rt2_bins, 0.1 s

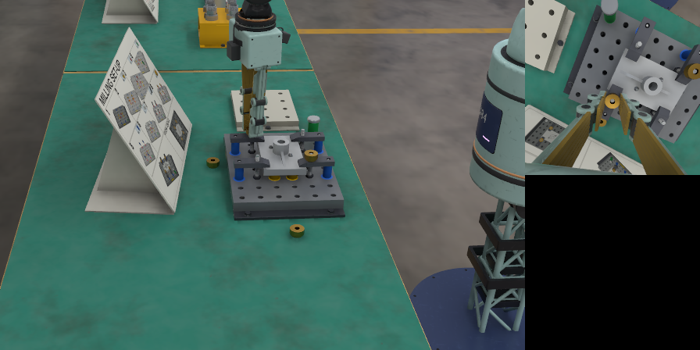R 725 40 99, -1 0 -100, -29 96 0, 28. Camera 902 1644 904, -11 -86 -50, -99 11 3

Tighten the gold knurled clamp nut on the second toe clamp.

0 128 128 128 128 128 128 254
